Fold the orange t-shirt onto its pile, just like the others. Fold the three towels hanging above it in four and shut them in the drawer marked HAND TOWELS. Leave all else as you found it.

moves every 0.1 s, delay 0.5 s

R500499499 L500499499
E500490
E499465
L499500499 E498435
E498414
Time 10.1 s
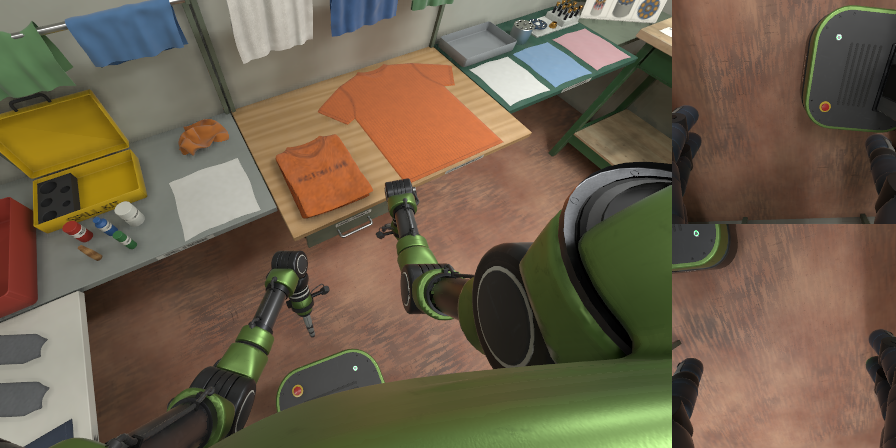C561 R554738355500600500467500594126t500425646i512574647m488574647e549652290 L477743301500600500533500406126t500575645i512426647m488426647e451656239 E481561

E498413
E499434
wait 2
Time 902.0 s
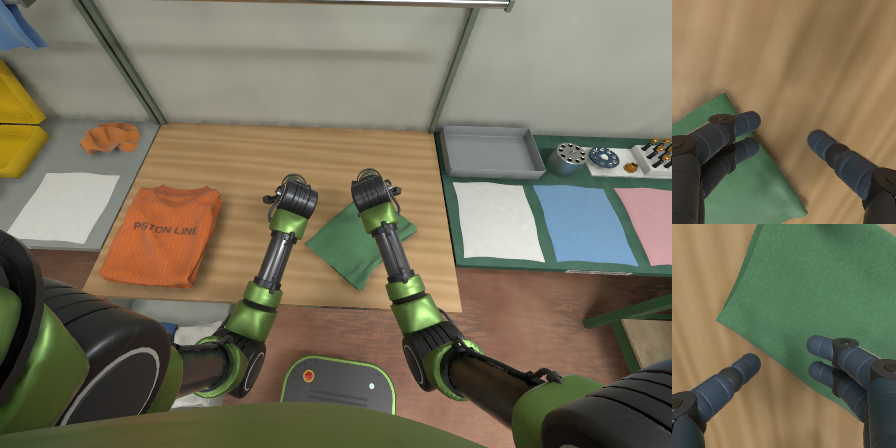C561 R524690370502598521492521403037t500473645i512526646m488527646e549653261 L474690366495598520478479595037t500527645i512473647m488473646e453658258 E508560

B503516489
B502510493
hold
hold
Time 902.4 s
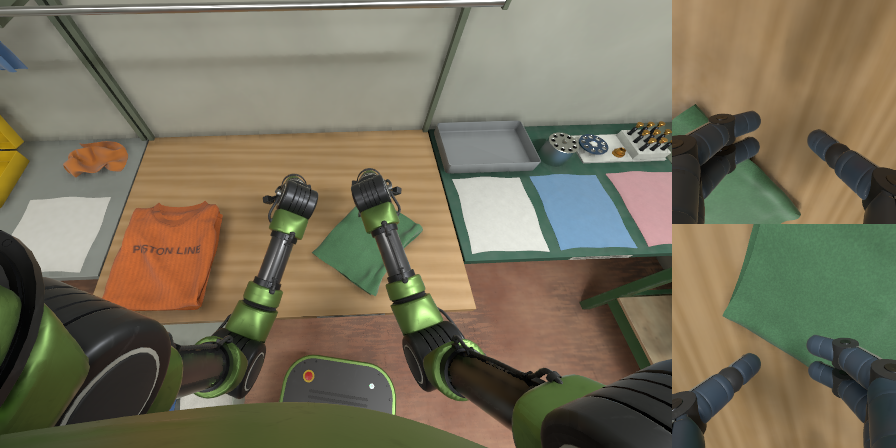C561 R524690370502598521492521403037t500473645i512526646m488527646e549653260 L474690365495598520478479595037t500527645i512473647m488473646e453658257 E508560

hold
hold
hold
hold
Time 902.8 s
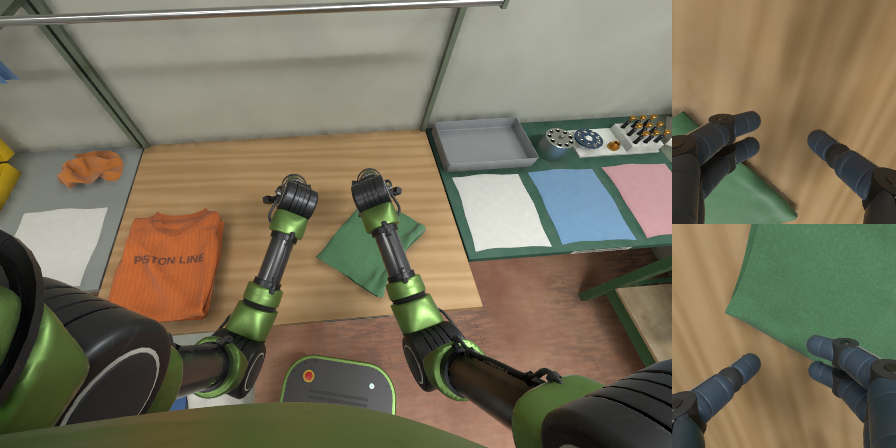C561 R525690370502598521492521403037t500473645i512526646m488527646e550653260 L474690365495598520478479595037t500527645i512473647m488473646e454658257 E508560

E491502
E471506
E451511
E447512
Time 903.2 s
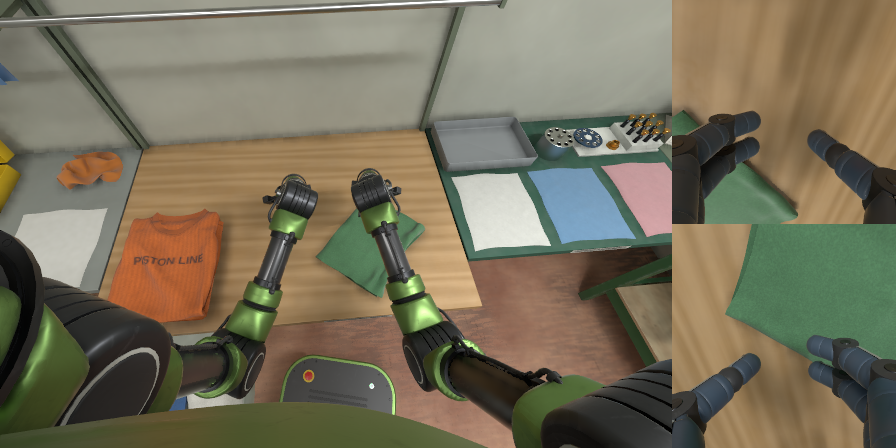C561 R524689370502598521492521403037t500473645i512526646m488527646e548653261 L473690366495598520478479595037t500527645i512473647m488473646e452658258 E508560

E462509
hold
hold
hold
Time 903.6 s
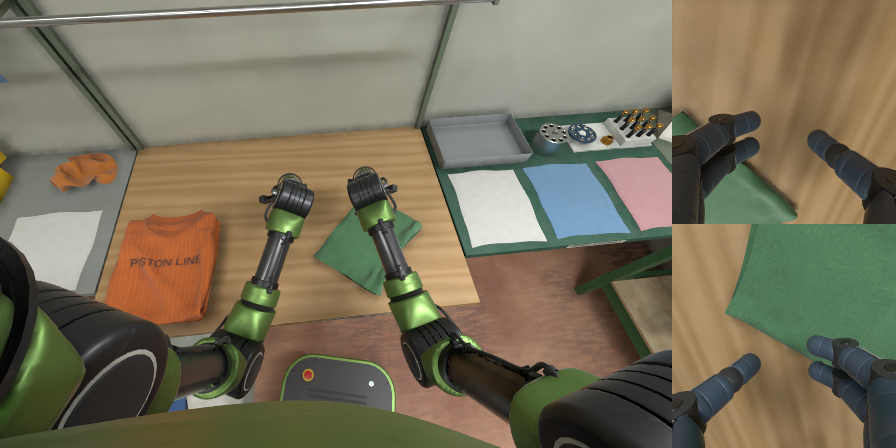C561 R519689371501598521496521402037t500473645i512526646m488527646e548653262 L468690364494598520474479594037t500527645i512473647m488473646e452657256 E506561

hold
hold
hold
R501500497 L501499498
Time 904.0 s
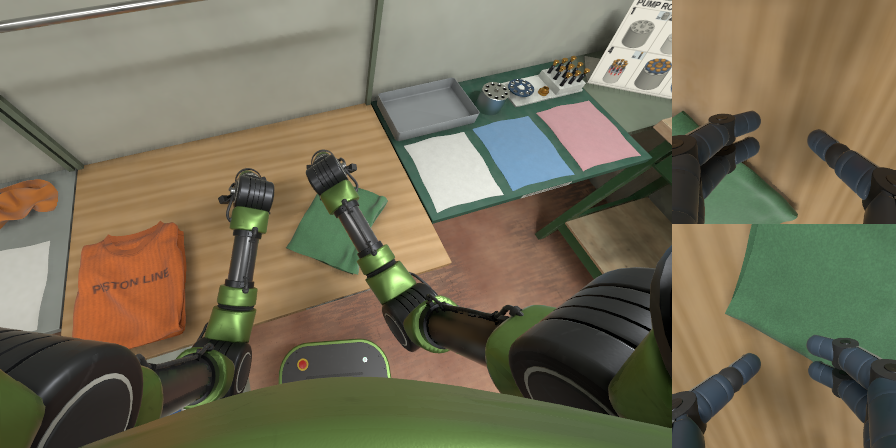C563 R493688372498598521513521403037t500473645i512526646m488527646e541652271 L444689357491598519458479588037t500527645i512473647m488473646e447657247 E495563

R502500495500501500500t500499500i500501500m500501500 L503500497500501500500t500501500i500499500m500499500
R503501491499502501500 L505501495500503500500
R504501487499503501500t500498500i500502500m500502500 L508502494499504499500t500502500
R506503483499505501500m500501500 L511503491499505499500i500499500m500499500
R507504479499506501500t500498500i500502500m500502500 L514504489498506498500t500502500i500498500m500498500
R509505474498507501500m500501500 L516505487498508498500
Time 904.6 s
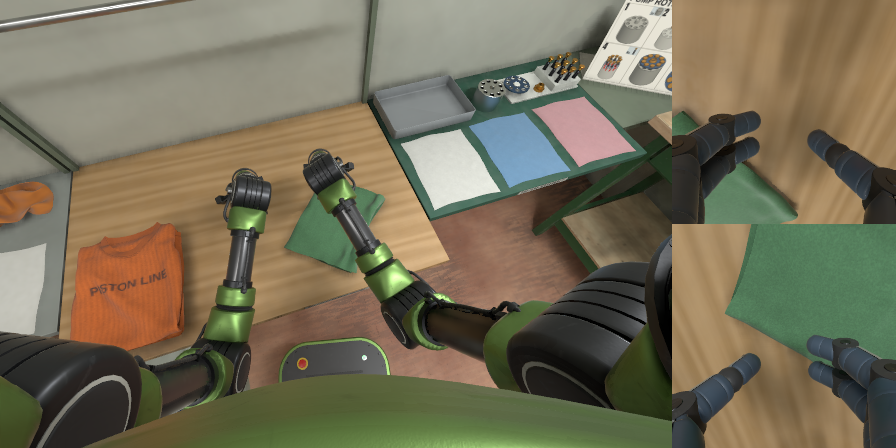C564 R492689372497598521514521403037t500473645i512526646m488527646e540652271 L443689356490598519457479588037t500527645i512473647m488473646e447657246 E495563

R510505470498508502500t500498500i500502500m500502500 L518505486498509498500i500498500m500498500
R511506467497508502500t500499500 L520506484498510498500t500501500
R511507465497509502500t500498500i500502500m500502500 L521506484498510498500t500502500i500498500m500498500
R512507465497509502500t500499500 L521506484498511498500
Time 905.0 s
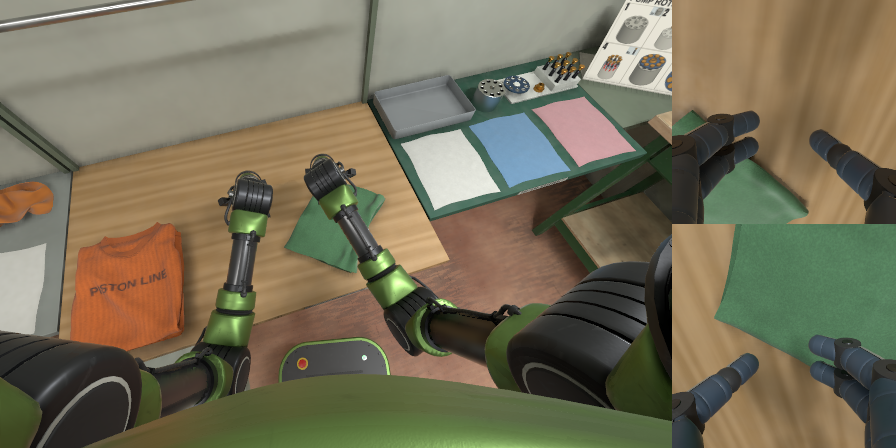C564 R493689367497598520509520403040t500471645i512528646m488528646e542653268 L446690354492598518461480590040t500529645i512472647m488472646e447657245 E495563

R512507466497509502500t500498500i500502500m500502500 L521506484498511497500i500498500m500498500
R511507466497509502500t500499500 L521506484497511497500
R511507465497509501500t500498500i500502500m500502500 L522506484497510497500t500502500i500498500m500498500
R511507465497509502500 L521507483497510498500i500499500m500499500
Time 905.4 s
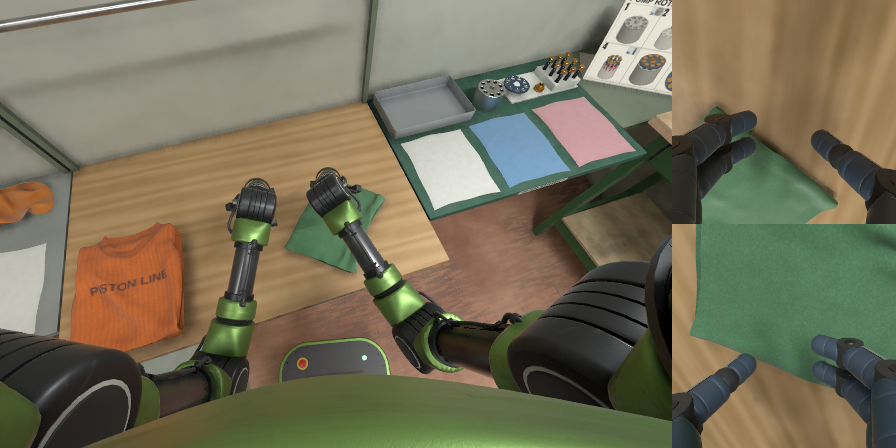C564 R496691357497598518500518402043t500469645i512530646m488530646e546655261 L453692349496599516471484594043t500530645i512470647m488470647e447657241 E495563

R512506465497509502500t500498500i500502500m500502500 L521507483498510498500t500502500i500498500m500498500
R512506466497509502500 L521506484498511497500
R511506467498509501500t500498500i500502500m500502500 L520506484498510497500t500502500i500498500m500498500
R509506470498508501500 L518505486498509498500
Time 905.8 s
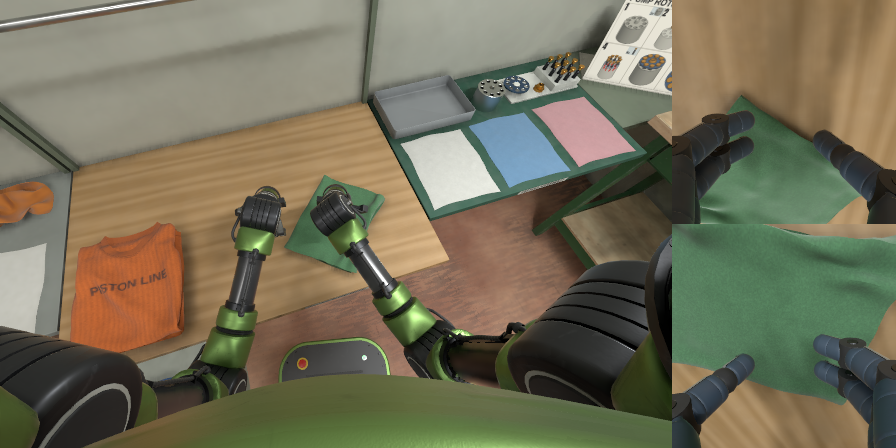C563 R500694345496599515488514402047t500468645i512531646m488531646e551657252 L460694344501599513484487598046t500532645i512469647m488469647e446657236 E495563

R508505474498507501500i500502500 L516505488498508498500t500502500i500498500m500498500
R507504479498505501500t500499500m500501500 L513504490498507498500
R506503483498504501500t500498500i500502500m500502500 L510503492499505498500t500502500i500498500m500498500
R504502488499503501500 L508502494499504499500
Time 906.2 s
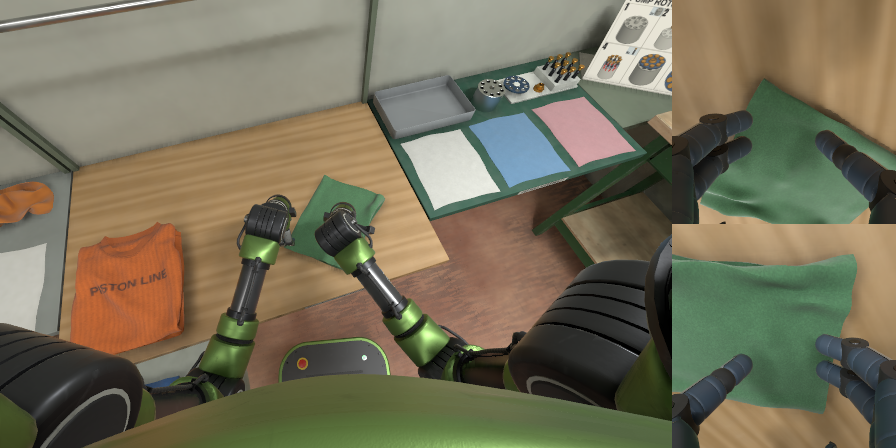C563 R504696334495599512478511403050t500466645i512533646m488533646e557657244 L467697339505599510495490599049t500534645i512467647m488467646e445657233 E495563

R503501491499502501500 L505501495
hold
R501500497
R500500499
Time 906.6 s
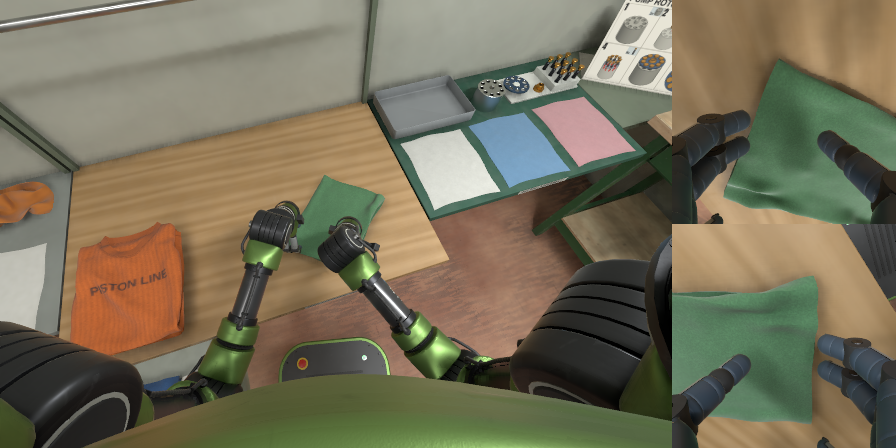C563 R507699324495599510469508405053t500465645i512535646m488534646e562657239 L474699334508599507506493600053t500536645i512465646m488465646e444657231 E495563

hold
hold
R500500499 L500500499
R500502499 L500502499
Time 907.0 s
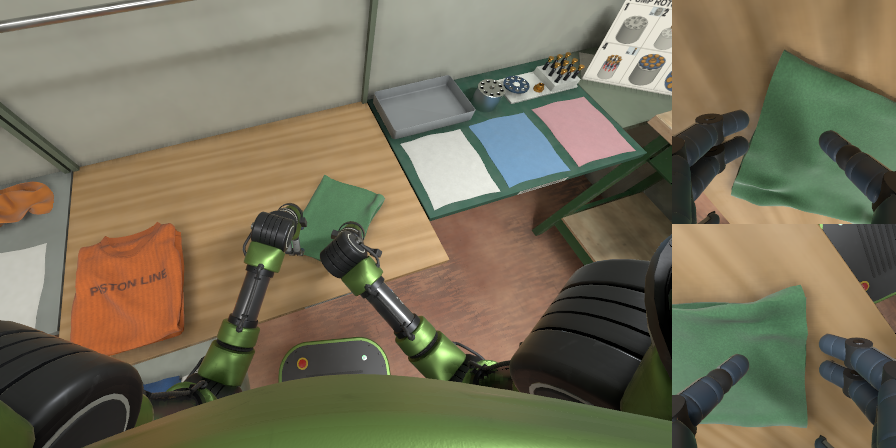C563 R508699321494599509466507406055t500463645i512536646m488535646e564656237 L475699333509599506508493599055t500537645i512465646m488465646e444657230 E495563

R500505499500500499500 L501505499
R500507499 L501507500
R499510499500500499500 L501510500501500501500
R500513499500500499500 L501513500501501502500
R499515499500500498500 L501515499
R500516499 L501516499
R499516499500500498500 L501516500501500501500
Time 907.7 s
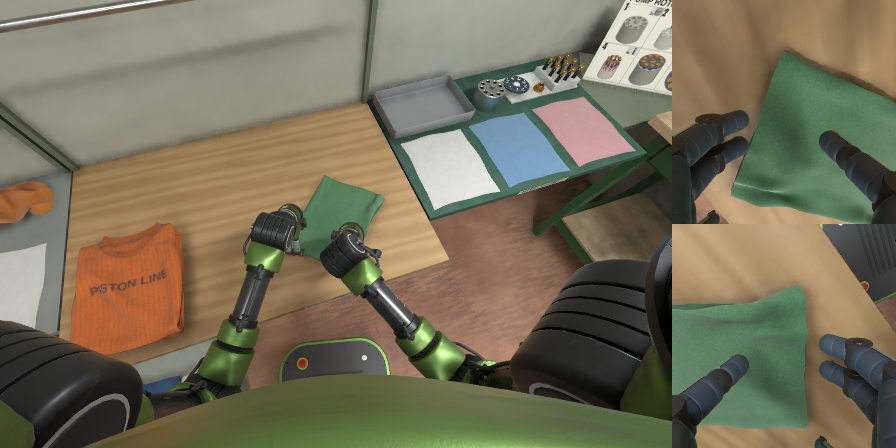C563 R508700321494599509466507406055t500463645i512536646m488536646e564656237 L475700333509599506508493599055t500537645i512465646m488465646e444657230 E495563

R500517499 L501517500501500502500
R499516499500500498500 L501516500
R500515499 L501515499
R499513499500501499500 L501512499501501501500
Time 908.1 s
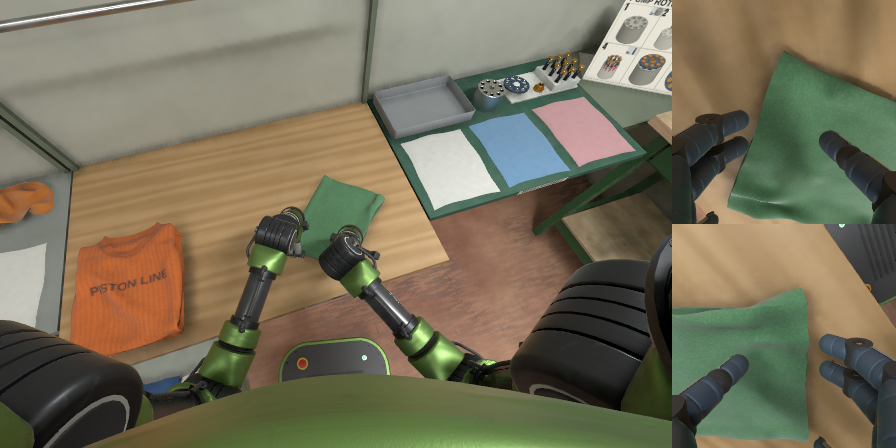C563 R508705321496599509467507406055t500463645i512536646m488536646e564657237 L476705333508600506509493599055t500537645i512465646m488464646e444657230 E495563

R500510499 L501510499
R499507499 L501507500
R500504499500500499500 L500504500
L500502500
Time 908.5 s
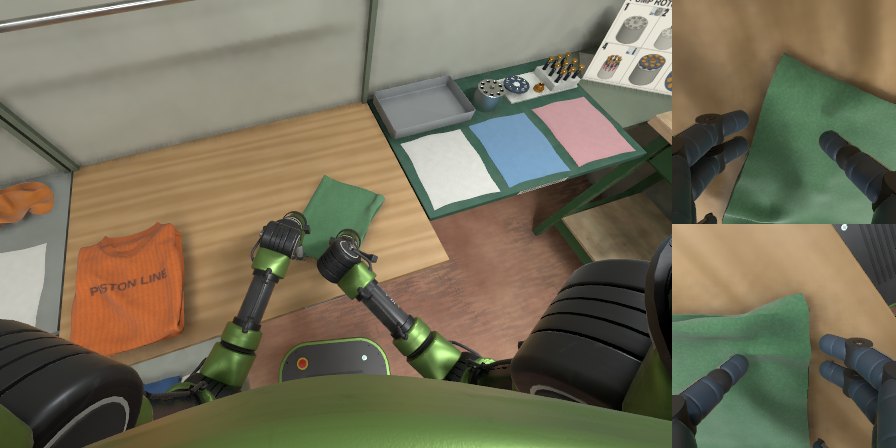C563 R508711321498600509467508406055t500463645i512536646m488536646e563657238 L476711334506600507509492599055t500537645i512465646m488464646e444657230 E495563

hold
hold
hold
hold
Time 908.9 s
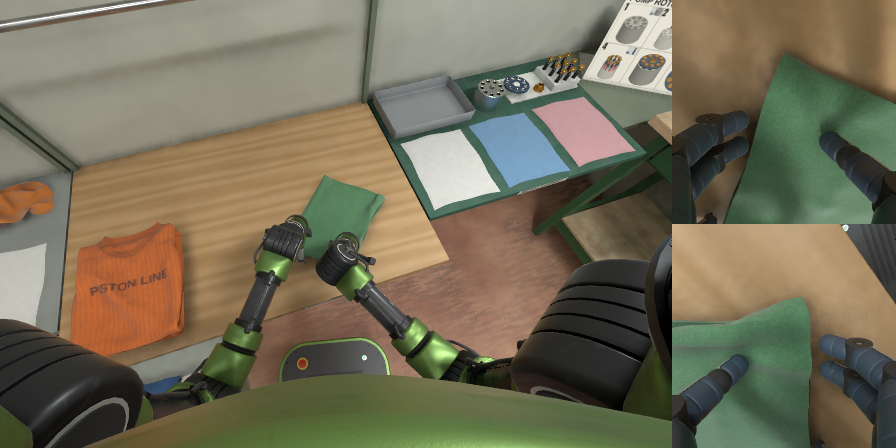C563 R508715321499600509466508406055t500463645i512536646m488536646e563657239 L476714334505600508510492599055t500537645i512465646m488464646e444657230 E495563

R500500499500500501500 L500500499500499501500
R500502499 L500501499
R500503500 L501503499
R500503500 L501503499
R500502500 L501503499
R500503499 L500503499499500500500
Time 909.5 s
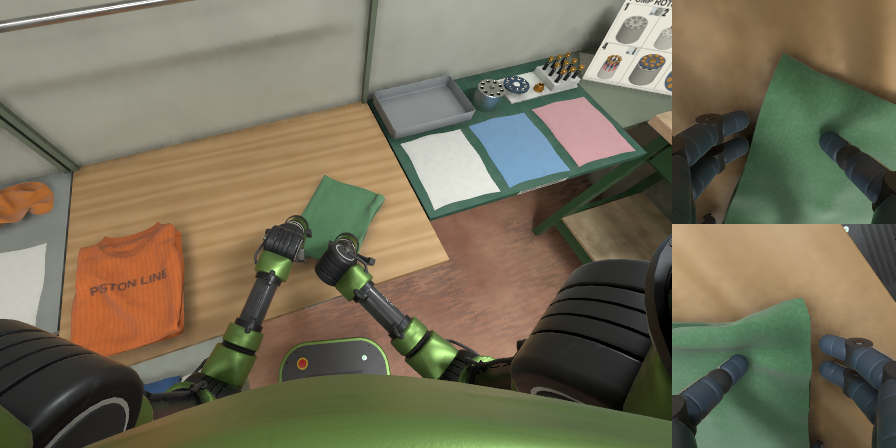C563 R508715321500600509466508406055t500463645i512536646m488536646e563657239 L476715334505600508510492599055t500537645i512465646m488464646e444657230 E495563

hold
hold
R501502500t500504500i500497501m500497500 L500503500t500495500i500504500m500504500
R501502501t500509499i500494500m500494500 L500503501501500500500t500489498i500508499m500508499
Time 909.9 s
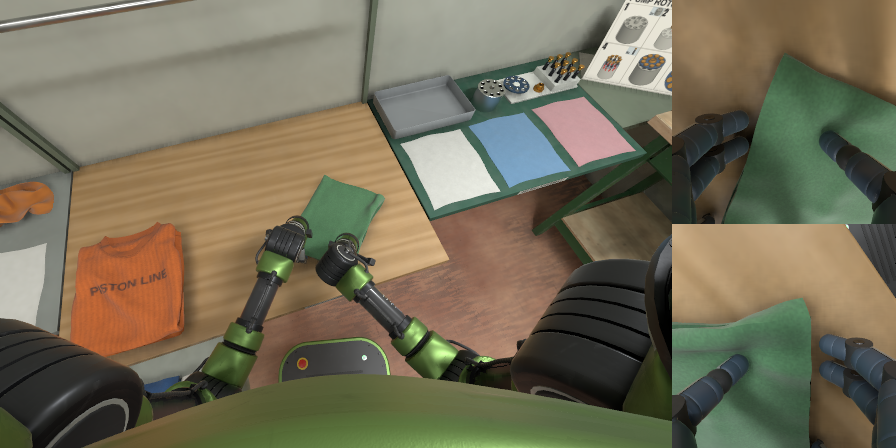C563 R508716321499600508466508406055t500463645i512536646m488536646e563657239 L476716334504600508509492599055t500537645i512464646m488464646e444657231 E495563

R501502502501500500500t500515497i500489499m500489498 L501502502t500482496i500514498m500514498
R501502502t500515496i500486498m500488498 L501502502t500481495i500517497m500515497
R501502502t500518495i500484497m500485497 L501501502501500500500t500484496i500514498m500513497
R501501502501499500500t500513497i500488498 L500501502t500492499m500508499
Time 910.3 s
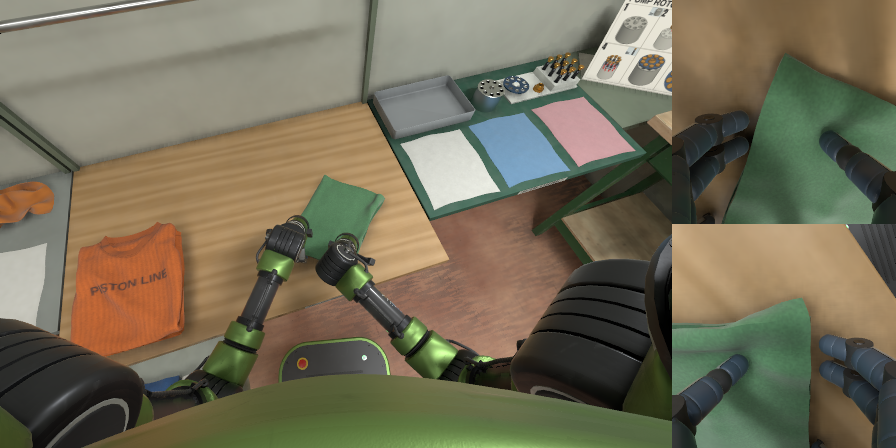C563 R508716322499600508466508406055t500463645i512535646m488536646e563657239 L476716334504600507509493599055t500537645i512465646m488464646e444657232 E495563

R501500501502499500500t500507500i500493500m500493500 L500501501501500500500t500499502i500503501m500503501
R501501501t500501502i500497501m500498501 L500501501
R501501501501500499500t500497502i500501501m500501501 L500501502502500500500t500504503i500498502m500499502
R501502502501500499500t500493503i500503502m500503502 L500502503t500507503i500497501m500497501
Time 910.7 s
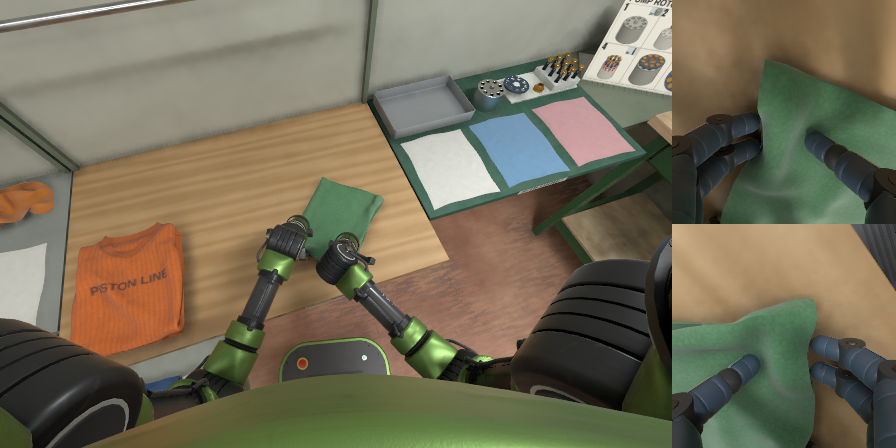C563 R508717322499600509466508406035t500475643i512527645m488526645e562657239 L476717335504600508509492599029t500522642i512476644m488476645e444657232 E495563

R501502503t500491504i500505502m500505502 Lt500509504i500495502m500495502
R502502503501500500500t500494503i500503502m500503502 L500503502501500500500t500506503i500498502m500498501
R502503503501501500500t500496502 L500503502i500497502m500498501
R502503502502501499500t500499501i500499501m500499500 L500503503501500500500t500498500i500501500m500502500
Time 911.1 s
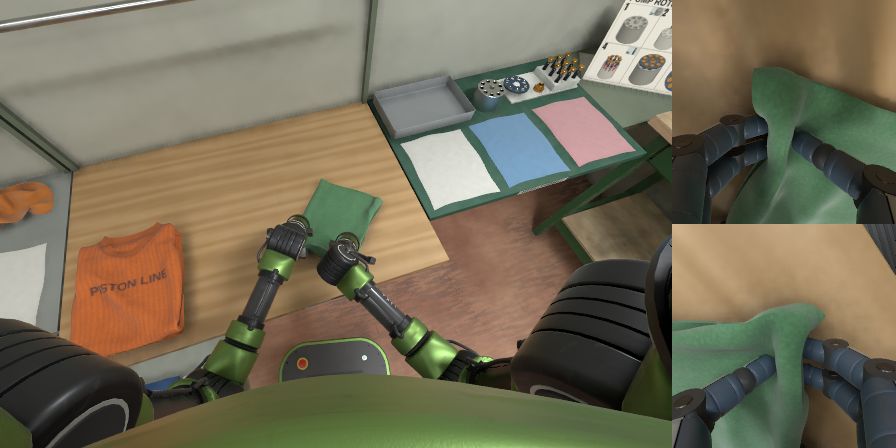C563 R508717323499599510467509406015t500486641i512518644m488517644e563657239 L476717335504600508509491599015t500515641i512483644m488482644e444657232 E495563

R501503503502500499500t500504499i500497500m500496499 L500503503502500499500t500492497i500506498m500507498
R502503503502500499500t500510496i500492498m500491497 L500503503t500486495i500511497m500512497
R502503503t500516493i500487496m500487495 L500503503502500499500t500484493i500513496m500513495
R502502502502500499500t500515494i500487496m500487496 L501502502502500500500t500487495i500511497m500511496
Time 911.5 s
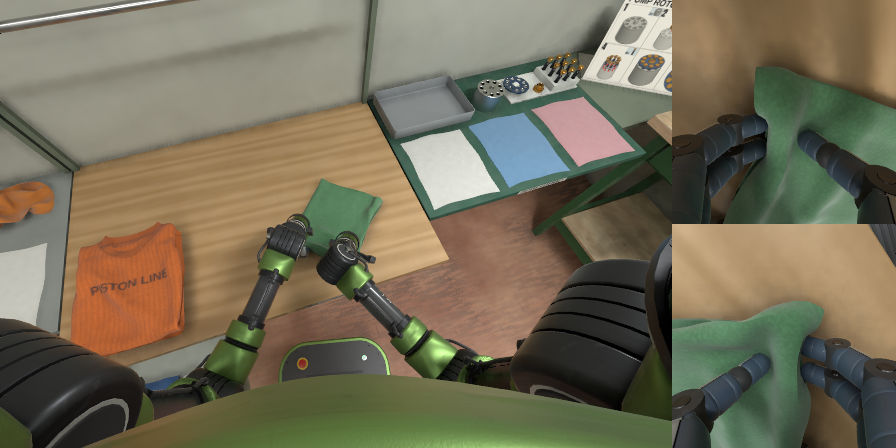C563 R508717324500599511467511406023t500480645i512520646m488520646e562657240 L476717337504599511509489599023t500520645i512480646m488480646e445657233 E495563

R501501501503500499500t500512496 L500501501503500500500t500489496i500510497m500510497
R501500501503500499500m500490497 L500501501503500500500
R501501501503500499500t500510496i500491497m500489496 L500502501503500500500m500510497
R501502502503500499500t500511496 L500502502503500500500
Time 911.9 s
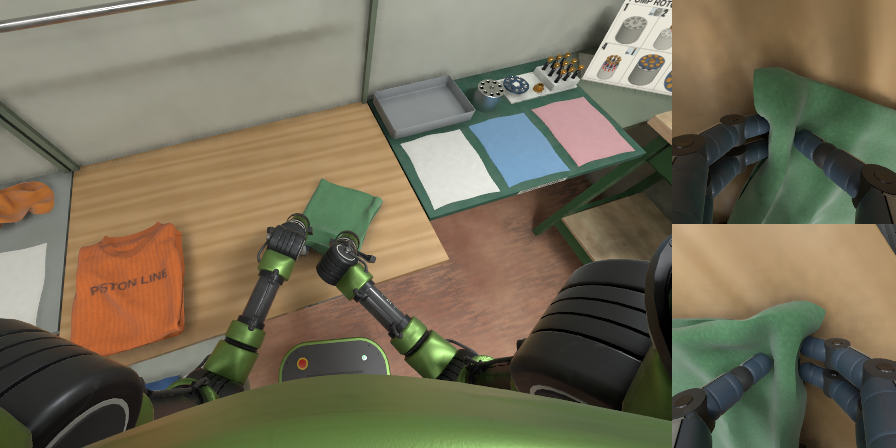C563 R509717325501599513467513407018t500483644i512519645m488518646e562657240 L477717338504599513509487599013t500514643i512484645m488484645e445657232 E495563

R501502502504500499500 L500502502504500500500t500489496i500510497m500511497
R502502502505500498500m500489496 L500502502505500499500
R502503502505500498500i500490497m500488496 L500502502506500499500
R502503501505500498500t500511495 L500502502506500499500t500488495i500510497m500511496
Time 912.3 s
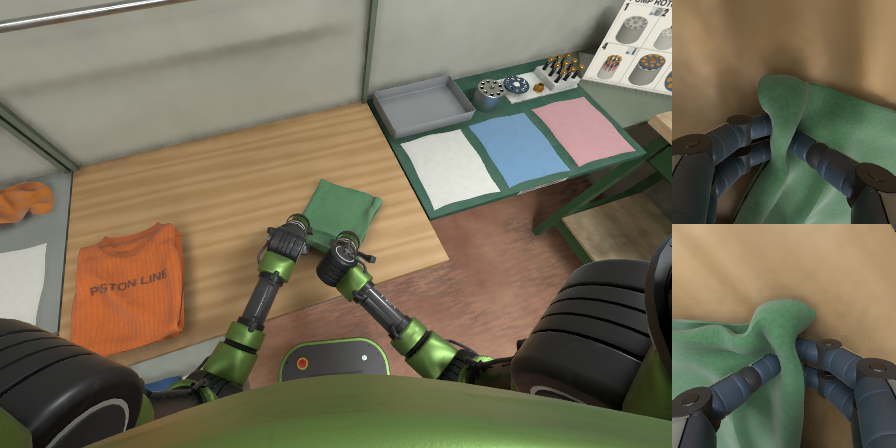C563 R509717326502599516467516407007t500490642i512513644m488514645e563657239 L477717339504599516509484598006t500510642i512487644m488487644e444657232 E495563

R502502501504500498500
Rt500512495
Lt500487494i500510496m500511496
R501503500m500488496
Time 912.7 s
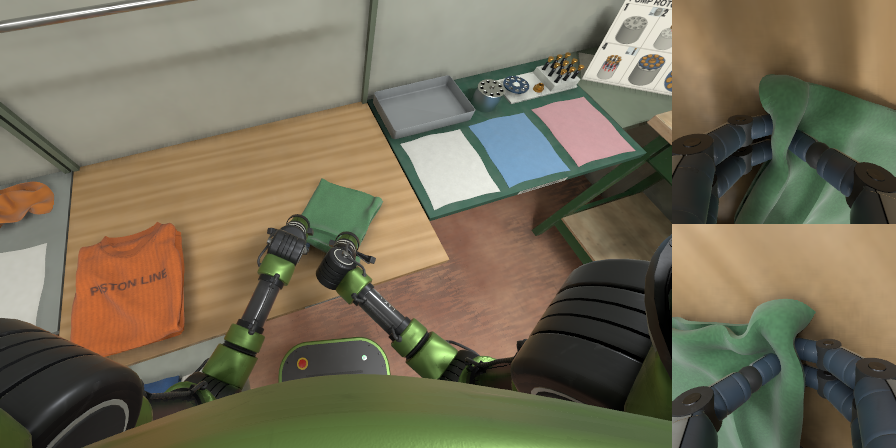C563 R509717327503598520467520408006t500490642i512513644m488514645e563657239 L477717339505598519509480598005t500510642i512488644m488488645e444657230 E495563

hold
hold
Rt500513494
Ri500490497
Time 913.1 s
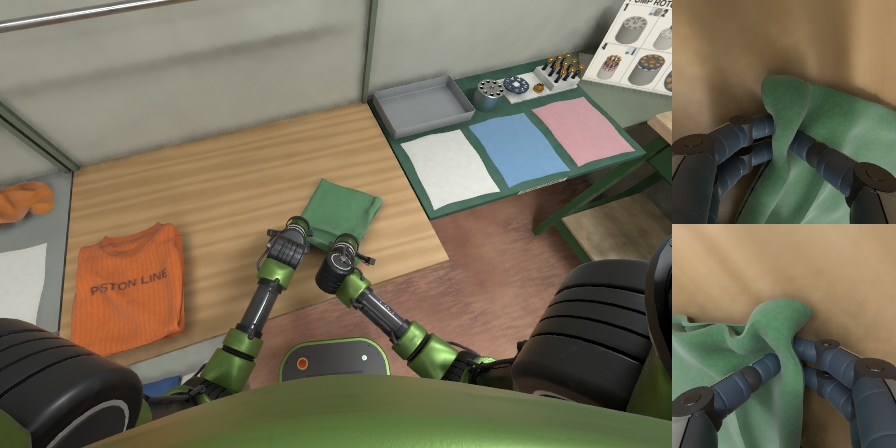C563 R510717328505596526467526409006t500490642i512512644m488513645e564657239 L477717340506597525509474596005t500510643i512488644m488488645e443657229 E495563

R502502500 L500501501
R502500501 L500500501
R502498501 L500497501
R502495502500500500500 L500494501
R502490502t500513494i500490496m500488495 L500490502
R503487502500500501500m500488495 L500486502500500499500
R503484503 L500483502
R503482503 L501481502
R503480504 L501480502500500499500
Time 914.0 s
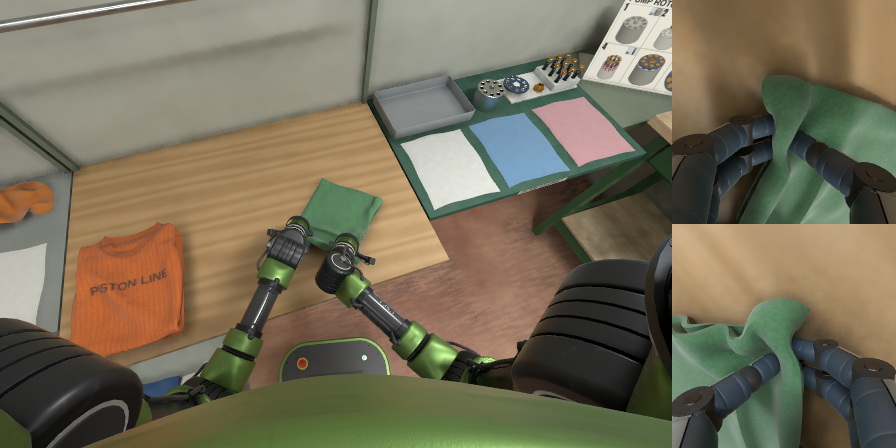C563 R510716328505596526467526409005t500490643i512512645m488512646e564657239 L477717340506597525509474596005t500510643i512488644m488488645e443657229 E495563

R503480504500500501500 L501479503
R502480504 L500480503500500498500
R502481503501499501500 L500480503
R502482503 L500481503
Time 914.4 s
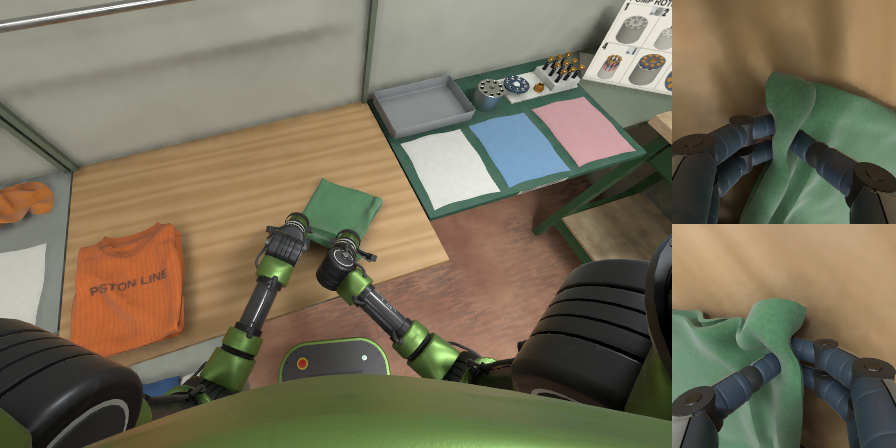C563 R510713329504597526467526409004t500490642i512511645m488511645e564657238 L477712341507597525509475596005t500510643i512488644m488488645e443657229 E495563

R503484503 L501482502501500499500
R502486503 L501485502
R502488502500500501500 L500488501
R501492501 L500492501
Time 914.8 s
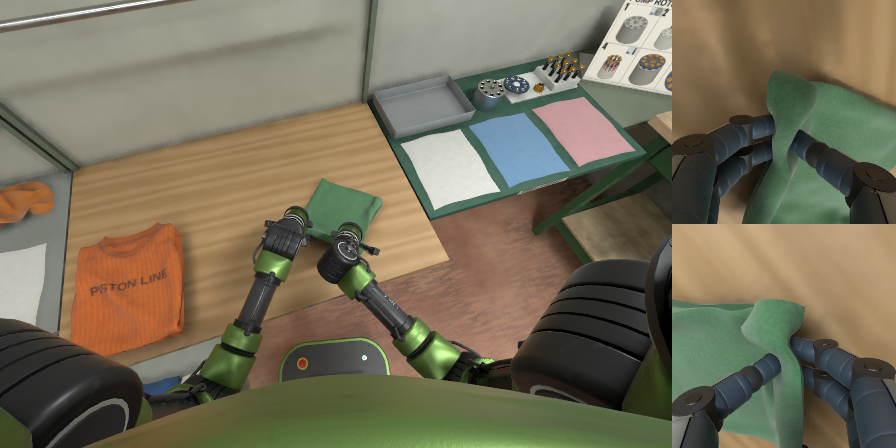C563 R511706331503597526467525409004t500490642i512511645m488511645e563657238 L478706342508597525509475596005t500510643i512488644m488488645e444657229 E495563

R501495500 L500494500
hold
hold
R500499499
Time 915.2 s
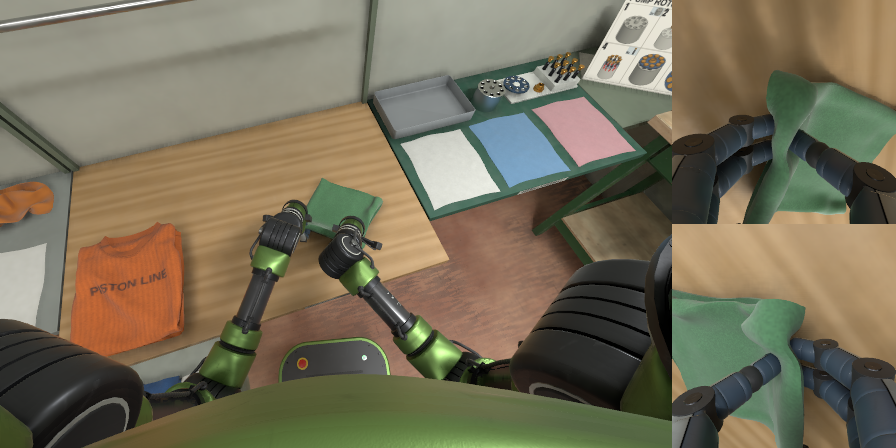C563 R511700332502596526468526409004t500490642i512511645m488511645e563657238 L478700343509596525508474596005t500510643i512488644m488488645e444657230 E495563

hold
hold
hold
R500498500 L500499500
